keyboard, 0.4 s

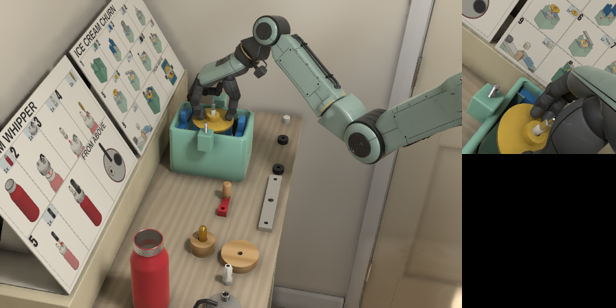R -7 908 1364, -1 100 -2, -99 -1 14, 49, tips 19 20 149, 31 88 150, 9 89 150, -13 49 79. Camera 1068, 2 60 80, 100 -4 0

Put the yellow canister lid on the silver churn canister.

> d1 r11 x22 thumb 1 10 -2 index 0 -3 -1 middle 0 -4 -1 ring 0 0 -1
